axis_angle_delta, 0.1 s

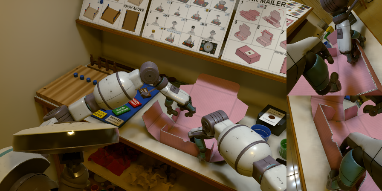R 764 -121 827, -12 -12 -99, 71 69 -17, 25, tips 24 26 134, 25 89 135, 9 54 93. L 833 0 946, 20 -13 -97, -19 97 -17, 17, tips 24 -32 133, 25 -84 135, 9 -54 92. Base. Camera -222 -468 1852, 69 44 -57, 54 -84 0

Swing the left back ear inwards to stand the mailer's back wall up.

right position: 0.0 -0.1 -1.6; rotation: -0.69 0.72 0.11 2.5; gripper: 3.2; thumb: -0.2 0.1 0.0; index: -0.3 1.5 0.6; middle: 0.0 0.0 0.0
left position: 1.5 0.3 -0.3; rotation: -0.56 -0.65 -0.51 1.5; gripper: 1.7; thumb: 0.0 0.1 0.0; index: 0.0 0.0 0.0; middle: 0.0 0.0 0.0
base: 0.0 0.0 0.0
